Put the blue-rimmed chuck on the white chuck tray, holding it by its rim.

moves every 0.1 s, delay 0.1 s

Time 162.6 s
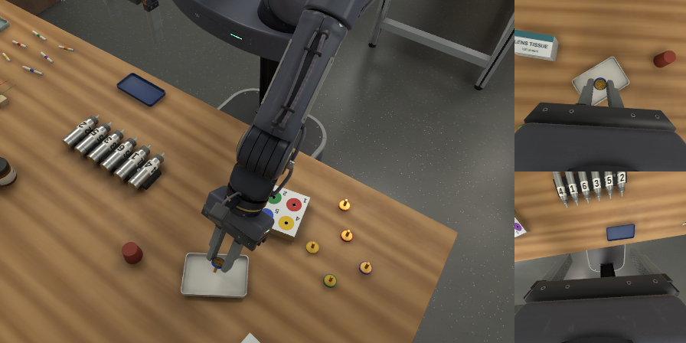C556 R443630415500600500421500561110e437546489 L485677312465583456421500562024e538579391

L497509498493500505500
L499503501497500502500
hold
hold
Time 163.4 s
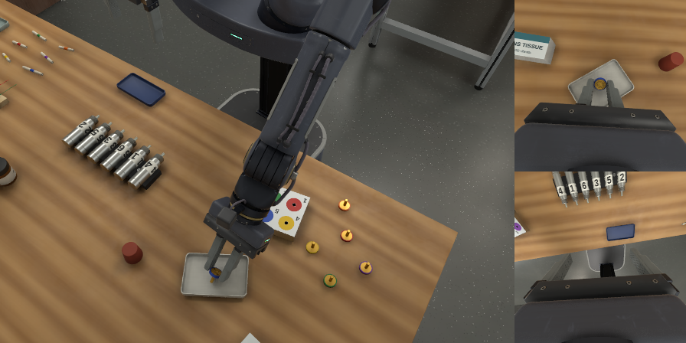C556 R443630415500600500421500561110e437546489 L485684311460577449421500562024e541585388

L502504505
L503504505
hold
hold
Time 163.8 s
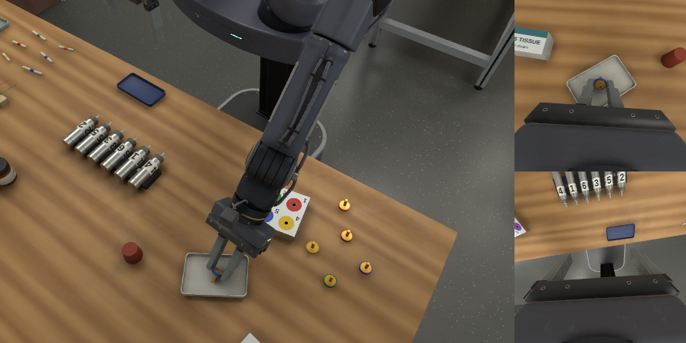C556 R443630415500600500421500561110e437546490 L485685312460576449421500562024e541586388

hold
L500499501500500500514
hold
hold
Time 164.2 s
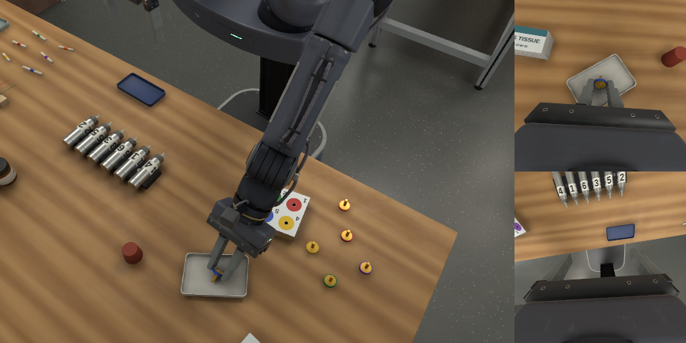C556 R443630415500600500421500561110e437546489 L485686312460576449421500562025e541586388

hold
L500497501
L501485503
L503471505
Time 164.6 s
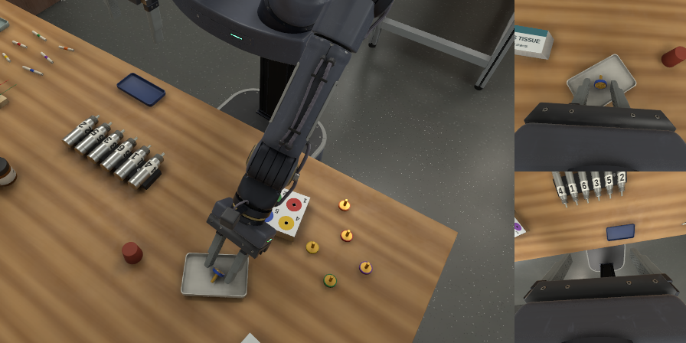C556 R443630415500600500421500561110e437546489 L486685312460576449421500562038e542586388

L507457510
L511451516
L513454518
L512463517
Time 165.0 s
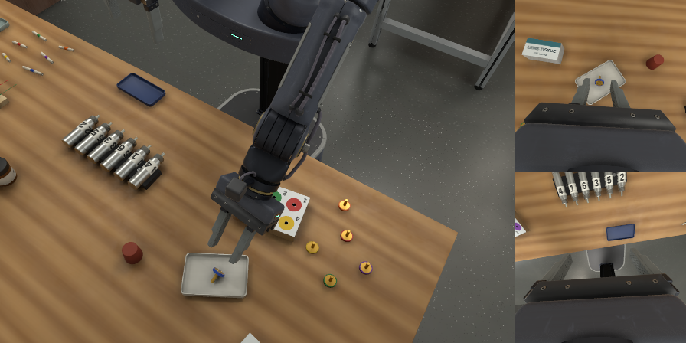C556 R443630415500600500421500561110e437546490 L489668316460576449421500561038e545574394

L507479511
hold
hold
L500499501
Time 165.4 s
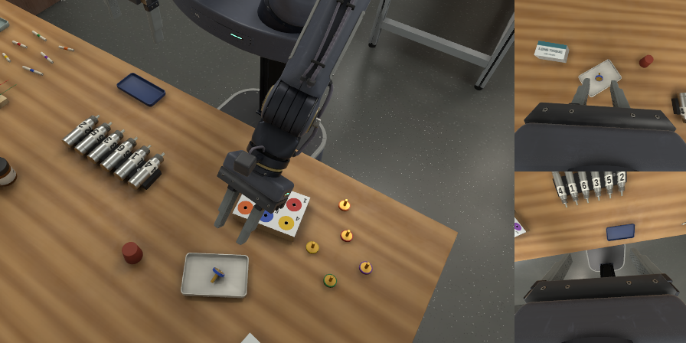C556 R443630415500600500421500561110e437546489 L491661320460576449421500562038e548566401

hold
hold
hold
hold
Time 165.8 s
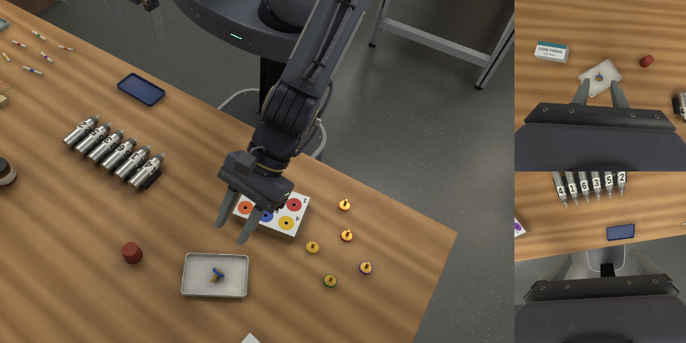C556 R443630415500600500421500561110e437546489 L492661320460576449421500562038e549566401

hold
hold
hold
hold
